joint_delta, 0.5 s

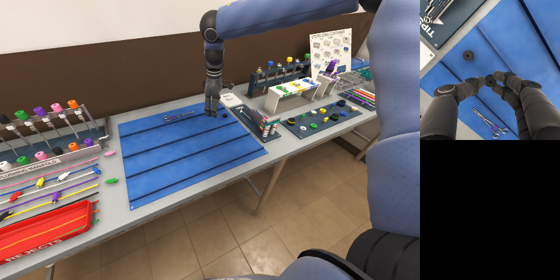R joints 118 33 -121 101 -71 20 6, 791 -206 64, 0 0 -100, -86 52 0, 13, tips 0 -21 176, 15 15 178, -15 15 178. Torso joints 602. Base. Head -14 44. Camera 137 -25 537, 69 -17 -70, -24 -97 0

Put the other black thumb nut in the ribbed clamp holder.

R472487498486516482583487t500505498i500494498m500496498 B500500500 E501500
